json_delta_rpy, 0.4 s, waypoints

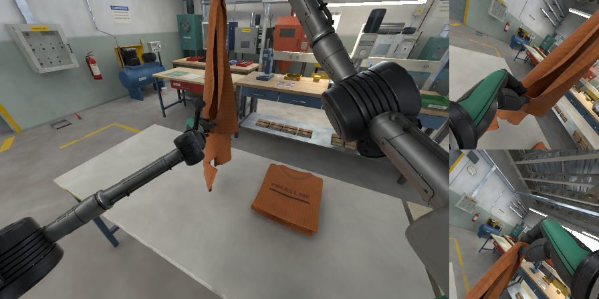R 740 -133 790, 77 18 -61, 60 13 79, 0, tips 16 39 124, 22 52 126, 3 48 125, -13 47 121, -27 49 109. L 627 -81 428, 61 -72 -33, -77 -64 -3, 0, tips 14 -42 124, 22 -50 126, 3 -48 126, -12 -47 121, -28 -49 110. Base. Head -11 36. Camera 87 -17 714, 79 -16 -59, -20 -98 0

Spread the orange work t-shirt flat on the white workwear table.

{"right": {"position": {"x": 4.3, "y": -16.4, "z": -5.4}, "rotation": {"roll": 0.0, "pitch": 0.0, "yaw": -0.5}, "thumb": {"thumb_x": 6.0, "thumb_y": 42.5, "thumb_z": -26.9}, "index": {"index_x": -3.9, "index_y": -28.5, "index_z": -15.1}, "middle": {"middle_x": 2.4, "middle_y": -12.8, "middle_z": -7.7}, "ring": {"ring_x": 0.0, "ring_y": 0.4, "ring_z": 0.4}, "little": {"little_x": 0.0, "little_y": 0.7, "little_z": 0.0}}, "left": {"position": {"x": -33.0, "y": 22.1, "z": 29.1}, "rotation": {"roll": 7.8, "pitch": 2.0, "yaw": 1.4}, "thumb": {"thumb_x": 7.0, "thumb_y": -43.8, "thumb_z": -28.0}, "index": {"index_x": -4.3, "index_y": 26.5, "index_z": -14.0}, "middle": {"middle_x": 2.5, "middle_y": 14.4, "middle_z": -8.8}, "ring": {"ring_x": 0.0, "ring_y": 0.1, "ring_z": 0.0}, "little": {"little_x": 0.1, "little_y": 0.0, "little_z": 0.0}}, "base": {"forward": -0.1, "left": -0.2, "turn_left": 0.0}}
